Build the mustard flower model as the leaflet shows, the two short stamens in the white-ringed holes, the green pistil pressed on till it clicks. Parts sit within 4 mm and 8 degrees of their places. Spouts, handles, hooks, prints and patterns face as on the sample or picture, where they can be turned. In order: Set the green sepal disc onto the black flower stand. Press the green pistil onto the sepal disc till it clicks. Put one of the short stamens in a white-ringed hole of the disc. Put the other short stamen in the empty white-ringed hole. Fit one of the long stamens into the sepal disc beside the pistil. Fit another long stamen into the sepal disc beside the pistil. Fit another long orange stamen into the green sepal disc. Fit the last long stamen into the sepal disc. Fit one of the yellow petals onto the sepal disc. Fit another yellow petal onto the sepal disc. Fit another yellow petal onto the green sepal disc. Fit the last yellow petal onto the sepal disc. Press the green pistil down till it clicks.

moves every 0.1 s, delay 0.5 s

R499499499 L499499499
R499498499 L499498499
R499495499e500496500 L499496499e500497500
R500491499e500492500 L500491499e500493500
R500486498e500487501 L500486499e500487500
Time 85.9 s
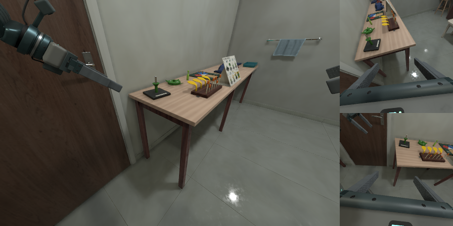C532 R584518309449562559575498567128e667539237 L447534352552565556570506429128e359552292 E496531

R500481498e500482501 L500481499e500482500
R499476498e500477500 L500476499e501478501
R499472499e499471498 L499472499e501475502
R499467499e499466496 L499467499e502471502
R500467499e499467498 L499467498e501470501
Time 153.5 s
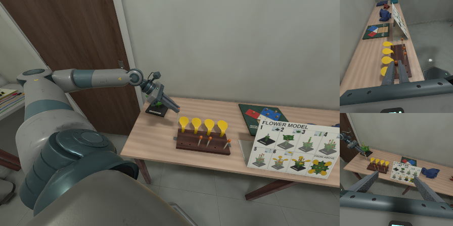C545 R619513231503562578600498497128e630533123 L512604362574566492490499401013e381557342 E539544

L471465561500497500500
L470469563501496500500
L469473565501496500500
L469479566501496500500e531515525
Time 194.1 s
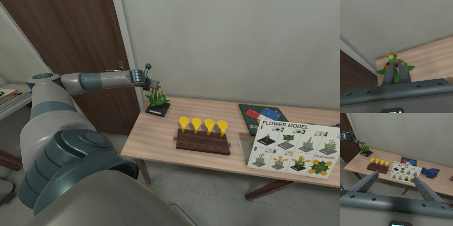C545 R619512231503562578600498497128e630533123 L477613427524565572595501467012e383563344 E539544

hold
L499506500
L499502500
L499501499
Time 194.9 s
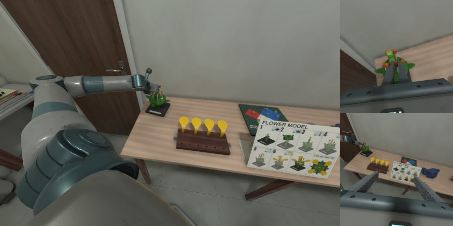C545 R619513231503562578600498497128e630533123 L477618427524564573595501467012e383564344 E539544

L500500499499500500509
L500499499
L499496498
L497492493
L496486486
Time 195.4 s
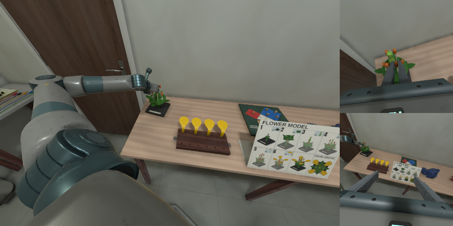C545 R619512231503562578600498497128e630533123 L477618427524564573595501467012e383564344 E539544

L499476479499500500500
L506470472497499500500
L520482465494497501500
L534502459492496502500e529540522
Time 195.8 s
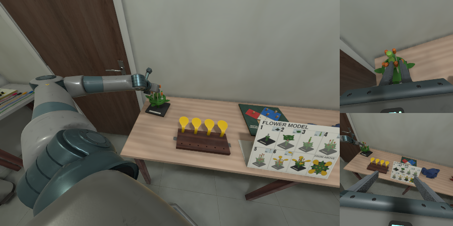C545 R619512231503562578600498497128e630533122 L477618426524565572595501467021e383564344 E539544

L545520454490495503500e547558531
L549528453490494503500
L550531451489494503500
L549531451489494503500
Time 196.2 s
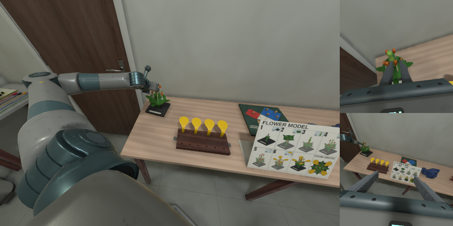C545 R619512231503562578600498497128e630533123 L477612421524566572595500468021e382560343 E539544

L549531450489494503500
L550531450489494503500e572543521
L550531450489494503500e571525522
L549531452490494502500e568510521
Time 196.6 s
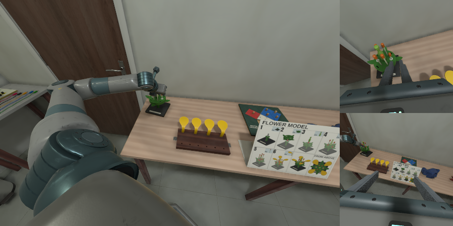C545 R619512231503562578600498497128e630533123 L489615408519573566596500472021e393574350 E539544

L546534457490495502500e561501519
L541536465491495502500e553494517
L530535479493497502500e538492512
L518531492e521494507
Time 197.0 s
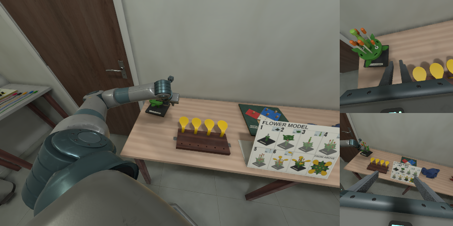C545 R619513231503562578600498497128e630533123 L505626393513581558598499479021e414592358 E539544

L508521499
hold
hold
hold
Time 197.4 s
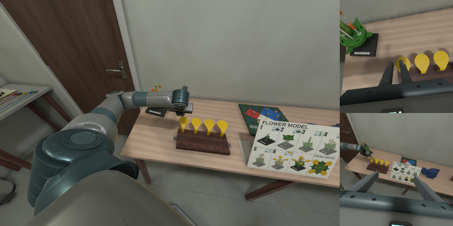C545 R619513231503562578600498497128e629533123 L520636379507587549599500485021e433594365 E539544

hold
hold
hold
hold
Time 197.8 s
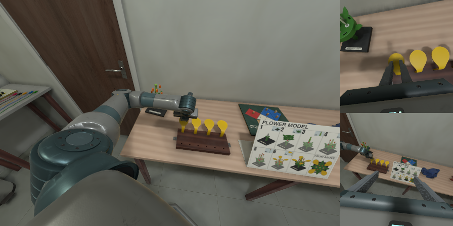C545 R619512231503562578600498497128e629533122 L525644377506588546599501486021e439593366 E539544

hold
hold
L498500500
hold
hold
L499499500
L499499500
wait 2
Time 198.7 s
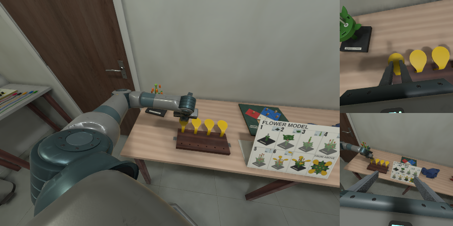C545 R619512231503562578600498497128e629533123 L525644378506588546599501486021e439593366 E539544

L499499500500499500540
L499499500500499500540
L499499500500500500540
L499499500500500500520
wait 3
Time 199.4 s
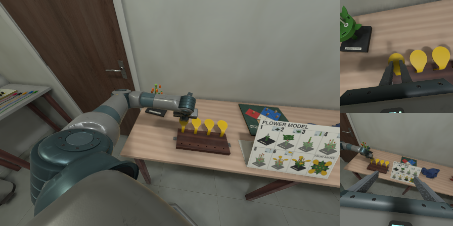C545 R619512231503562578600498497128e629533123 L525644378506588546599501487039e439593366 E539544

hold
hold
hold
L499503502499500499500
L500510506
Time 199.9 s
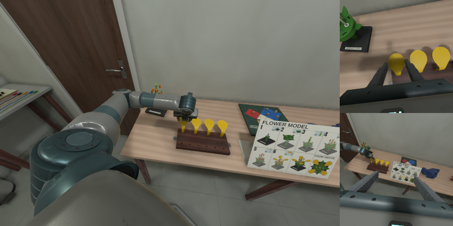C545 R619512231503562578600498497128e629533123 L525644378506588546599501487061e439593366 E539544

L500517509498499499500
L500520511
L500517509
L500511505
hold
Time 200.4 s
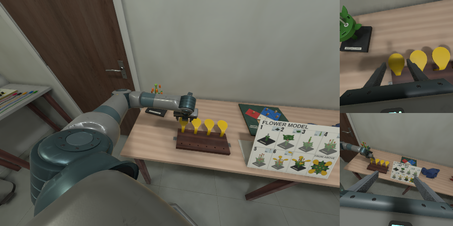C545 R619512231503562578600498497128e629533123 L525645378506589546599500487074e439593366 E539544

hold
hold
L499499500
hold
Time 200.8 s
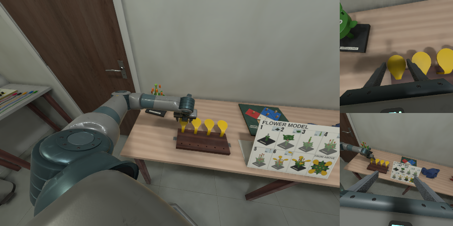C545 R619512231503562578600498497128e629533122 L525651381506589545599500488074e437595365 E539544

hold
L499499500500500500497
L499498500
L499498500500500500497
L499497500
L499497499500500500497
L499496499
